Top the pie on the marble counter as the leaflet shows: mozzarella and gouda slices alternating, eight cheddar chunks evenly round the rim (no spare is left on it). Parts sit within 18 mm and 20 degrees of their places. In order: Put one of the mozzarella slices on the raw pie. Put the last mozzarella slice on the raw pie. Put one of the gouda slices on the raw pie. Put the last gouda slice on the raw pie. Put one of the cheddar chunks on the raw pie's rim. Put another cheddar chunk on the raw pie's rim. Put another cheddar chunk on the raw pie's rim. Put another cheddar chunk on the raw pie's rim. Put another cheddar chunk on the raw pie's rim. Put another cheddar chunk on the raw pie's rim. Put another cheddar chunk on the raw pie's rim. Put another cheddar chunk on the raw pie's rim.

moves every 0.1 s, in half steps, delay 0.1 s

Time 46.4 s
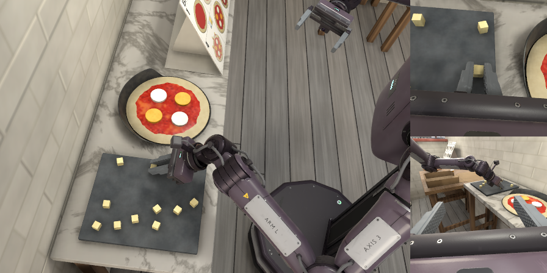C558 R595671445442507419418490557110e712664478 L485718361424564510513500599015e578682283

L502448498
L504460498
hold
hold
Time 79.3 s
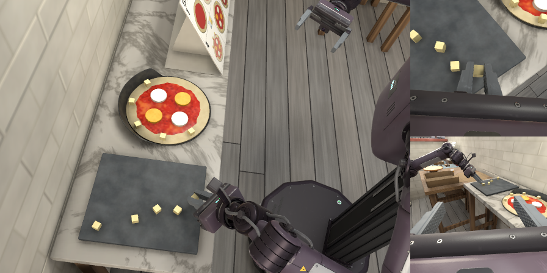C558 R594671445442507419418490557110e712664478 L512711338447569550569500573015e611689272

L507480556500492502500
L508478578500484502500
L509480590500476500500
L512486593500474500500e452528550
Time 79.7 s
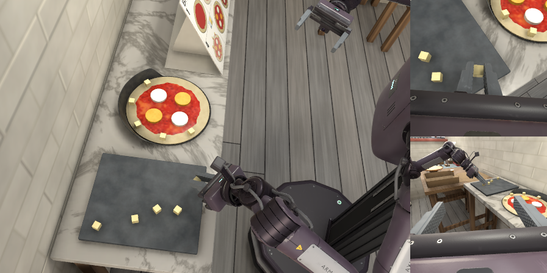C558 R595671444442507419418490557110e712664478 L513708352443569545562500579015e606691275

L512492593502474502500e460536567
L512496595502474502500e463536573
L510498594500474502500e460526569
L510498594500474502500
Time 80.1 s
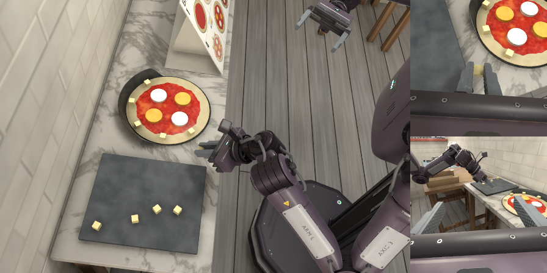C558 R594671445442507419418490557110e712664478 L515707373434568533545500589015e597697288

L512498593502472502500
L511500589502472502500
L511506587500474500500
L511518585500476500500
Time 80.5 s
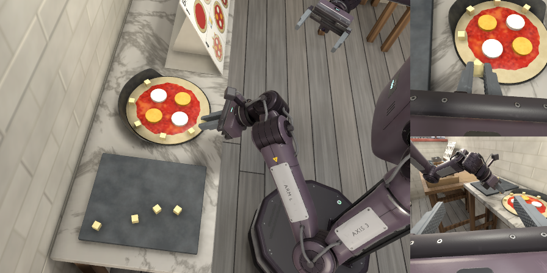C558 R595671445442507419418490557110e712664478 L517707393428567518525500597015e581695300

L512530581500478500500
L509540559500486502500
L509548537500494500500
L504542516
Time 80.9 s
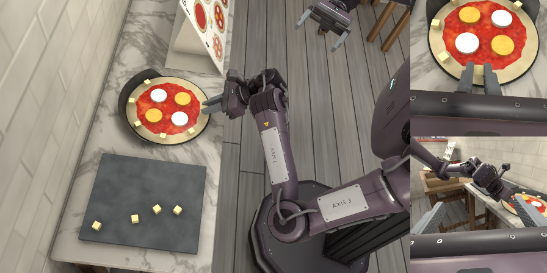C558 R595671445442507419418490557110e712664478 L519714409426567507511501599015e568689316

L503532506502500500510
L502516500
hold
hold
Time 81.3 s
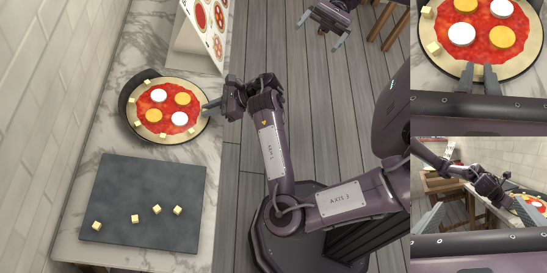C558 R595671445442507419418490557110e712664478 L519720411426567507510500600015e565687318

hold
hold
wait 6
L501468494
L498440484500500500507
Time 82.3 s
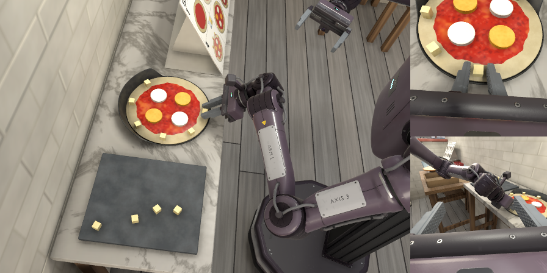C558 R595671445442507419418490557110e712664478 L519720411426567508510500599025e565687318

L487436457500496500500
L471450429500494500500
L459470410500492500500
L456488403500488502500
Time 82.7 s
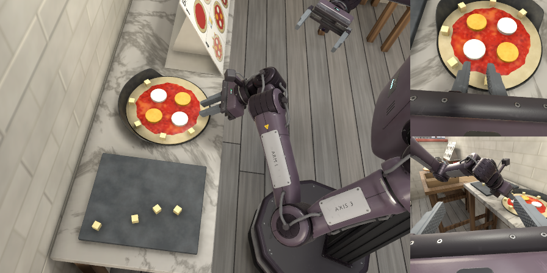C558 R595671445442507419418490557110e712664478 L516708403426567506508500600029e571692314

L456496403500488502500
L454498403500488502500
L454498403500488502500
L454498403500488502500
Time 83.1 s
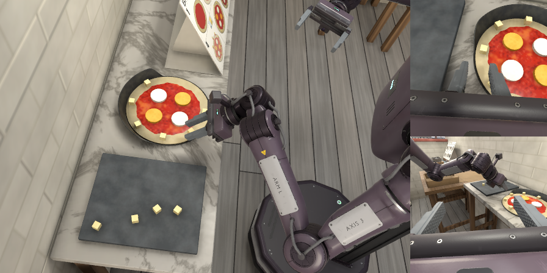C558 R595671445442507419418490557110e712664478 L506707382425567500500500600032e576692301

L456498403498488500500
L456500403498488500500
L456500403500488502500
L454500403500488502500
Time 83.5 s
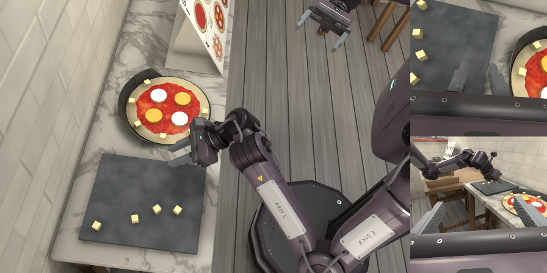C558 R595671445442507419418490557110e712664478 L495707361425566493491500600032e582692292

L454502403500488502500
L456506405500488502500e512486468
L461510412500490500500e511486472
L466512422500492500500e505482473
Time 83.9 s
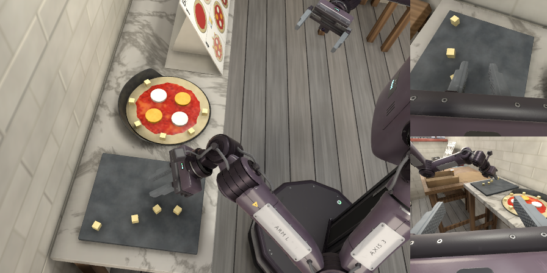C558 R594671445442507419418490557110e712664478 L485707340426565487482500598032e585689285

L472508439e503482475
L483506458e502488484
L493504479e501492492
Le500496498
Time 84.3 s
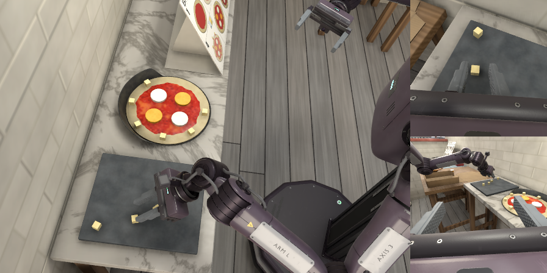C558 R594671444442507419418490557110e712664478 L478710326426565484479500598032e586686280

L502498500
hold
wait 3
L502498502
hold
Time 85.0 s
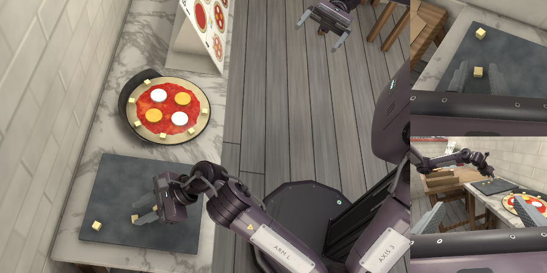C558 R594671445442507419418490557110e712664478 L478710325426565484479500598032e587685279

hold
hold
L494522497
L487544496500502500486
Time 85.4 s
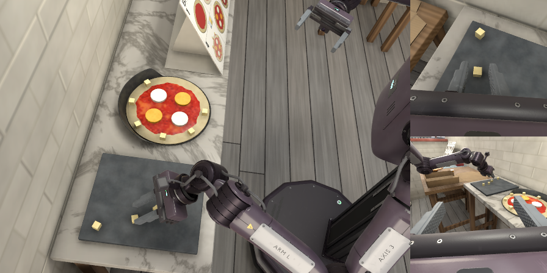C558 R595671445442507419418490557110e712664478 L478710326426565484479500598032e587685279

L489540493
L496524497
L500510498
hold
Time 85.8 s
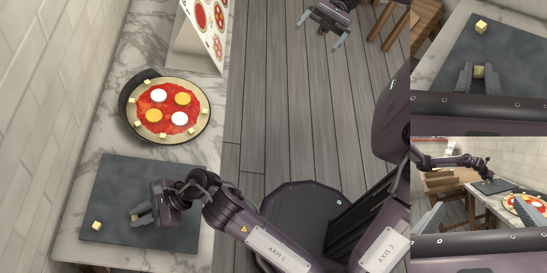C558 R594671444442507419418490557110e712664478 L476719325426566484479500598018e585682277

hold
L502498500500500502494
hold
L502494500
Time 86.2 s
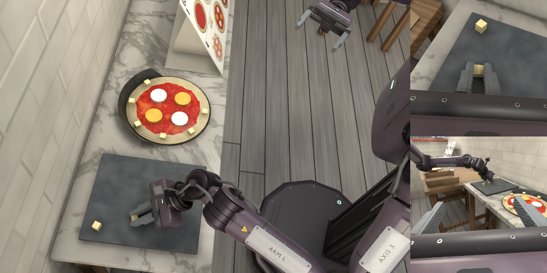C558 R594671445442507419418490557110e712664478 L476719325426565484479500598015e585682277

L502470500
L502448500500500500496
L502460498
hold
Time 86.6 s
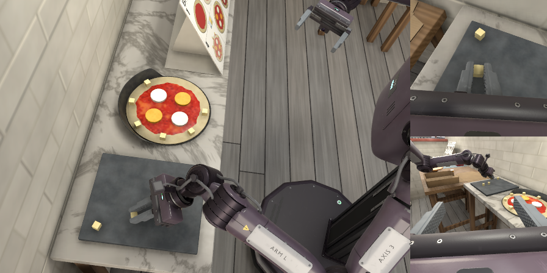C558 R594671445442507419418490557110e712664478 L476712325425565485479499598015e585683278

hold
hold
L512486529500504500500e496516519
L524476564500510500500
L533476589500518500500
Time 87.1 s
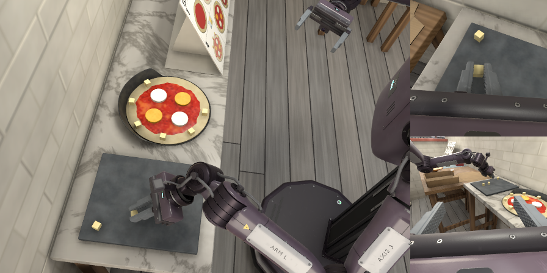C558 R594671444442507419418490557110e712664478 L476710327425565485481500598015e585685280

L537480600500526500500
L537488606500532500500
L539496606500536500500
L539498606500536500500e491512525
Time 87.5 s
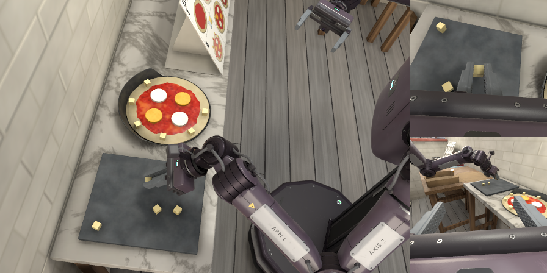C558 R595671445442507419418490557110e712664478 L484706349424565499499500600015e583689286

L540500608500536500500e490512531
L540498610502536500500e486510532
L540498608502536500500e482508534
L539500606500534500500e481508539
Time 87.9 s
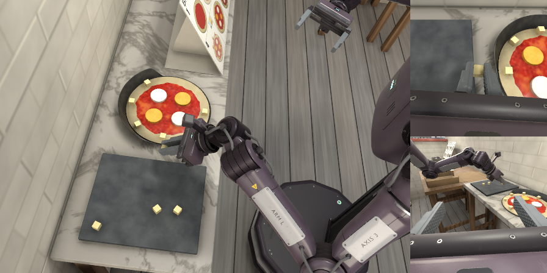C558 R595671445442507419418490557110e712664478 L492706373427565519526500597015e581691292

L539500606500534500500e481508543
L539498606502536500500e482506547
L539498606502536500500e480506549
L539498606500536500500e478504553
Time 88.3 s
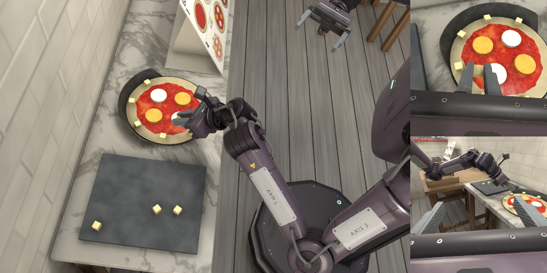C558 R595671445442507419418490557110e712664478 L501706397434565538550500587015e576692301

L539502604500534500500e479500555
L539512600502532500500e482498551
L538524594502530500500e488498546
L529538571500520502500e494500533
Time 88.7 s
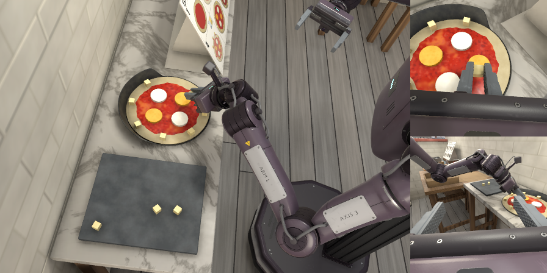C558 R595671445442507419418490557110e712664478 L509708420446565554571500571015e572692313

L520548546500510502500
L511546523
L505534507502500500510
L502520498
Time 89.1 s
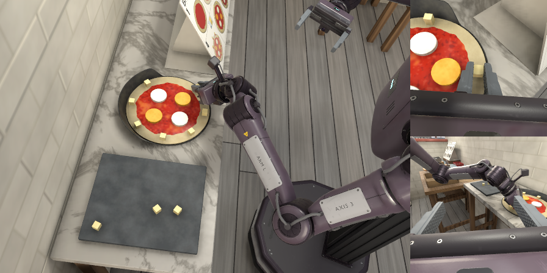C558 R595671445442507419418490557110e712664478 L514717433451565559577501563015e571693318

hold
hold
hold
hold
hold
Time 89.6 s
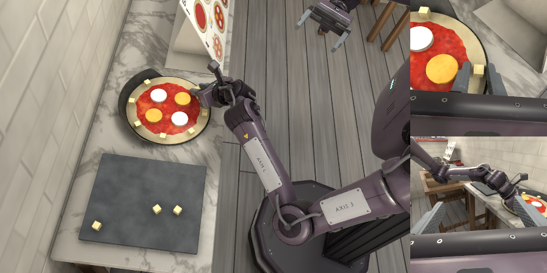C558 R595671445442507419418490557110e712664478 L514720433451565559577500564025e572693317

hold
L500498496
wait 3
L503466490
L503434477500500500507
L499434446500498500500e504500483
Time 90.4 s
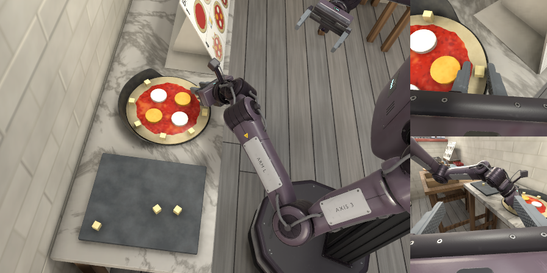C558 R594671445442507419418490557110e712664478 L514715431451564559577500564025e572693317

L495454414500494500500e513504460
L491474394500492498500e519502439
L488490387500490498500e522496431
L488498385498490498500e527492424
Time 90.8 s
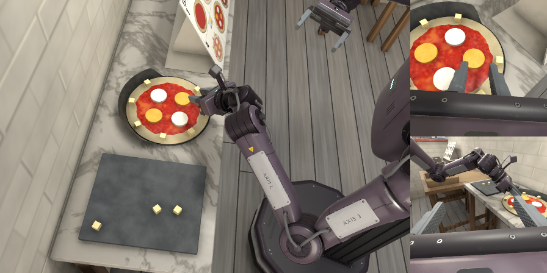C558 R595671445442507419418490557110e712664478 L512706413449565557574500567032e574693308

L490500386498490500500e529486422
L490500388500490500500e530480420
L490502386500488498500e532474419
L490500386500488498500e537466421
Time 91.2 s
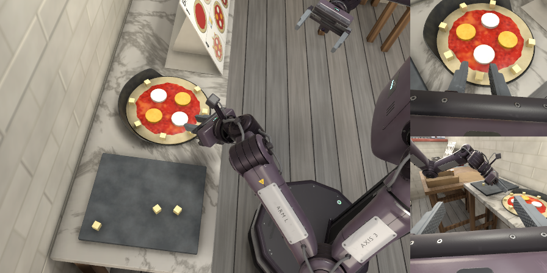C558 R595671445442507419418490557110e712664478 L510706388445565552569500573032e581690291

L490500386498490498500e541460422
L490500386498490500500e543454426
L490502388500490500500e548452430
L490504388500490498500e551452439
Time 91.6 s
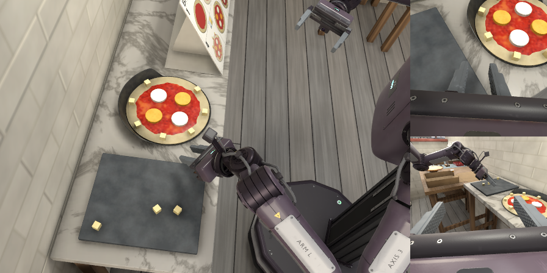C558 R595671445442507419418490557110e712664478 L507706363441566547563500578032e590681273

L490506390498490498500e553462453
L491510396498490500500
L492514406500492500500
L493510428
